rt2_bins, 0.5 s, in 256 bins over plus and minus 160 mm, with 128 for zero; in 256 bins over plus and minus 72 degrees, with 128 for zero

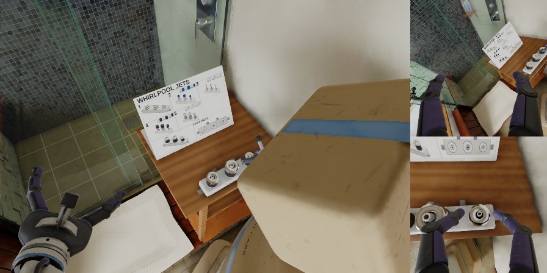R 247 -403 96, 52 -29 -80, -49 -87 0, 54, tips 0 -35 146, 0 35 146. L 405 138 583, 58 -65 -49, -81 -41 -42, 126, tips 0 75 146, 0 -74 147. Base. Camera 114 178 1036, 30 -48 -82, -82 -57 3

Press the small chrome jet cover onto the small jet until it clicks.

0 111 138 181 118 110 129 125 128 128 128 128 127 128 128 129 128 128 128 128 0 128 128 128 128 128 128 128 128 128
